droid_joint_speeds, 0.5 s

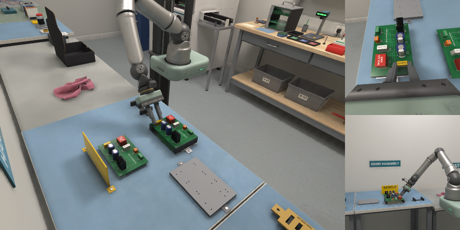R joints 99 52 45 116 35 8 74, 392 -402 907, 66 -1 -76, -1 -100 0, 25. Torso joints 581. Base. Camera 988 -851 1485, -60 54 -59, 62 78 7

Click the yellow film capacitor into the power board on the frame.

[0.03, -0.03, 0.02, 0.02, 0.01, 0.02, -0.01, 0.64, 0.002, 0.001, 0.000, 0.001]
